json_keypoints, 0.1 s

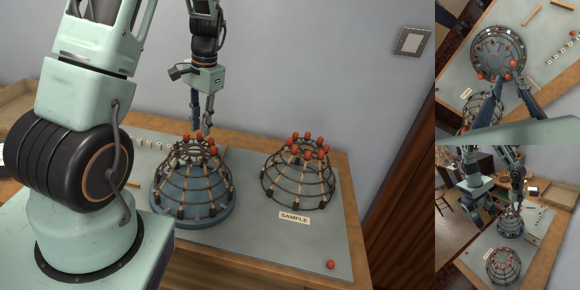R 491 -36 233, 0 0 -100, 50 87 0, 29. Base. Camera -218 -219 686, 81 15 -57, 23 -97 8
{"arm": {"points": [491.1, -36.5, 353.4, 478.5, -57.8, 233.4, 503.1, -15.2, 233.4]}, "base": [0.0, 0.0, 0.000]}

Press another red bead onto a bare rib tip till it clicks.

{"arm": {"points": [483.2, -54.5, 370.4, 470.4, -75.7, 250.4, 495.0, -33.2, 250.4]}, "base": [0.0, 0.1, 0.000]}
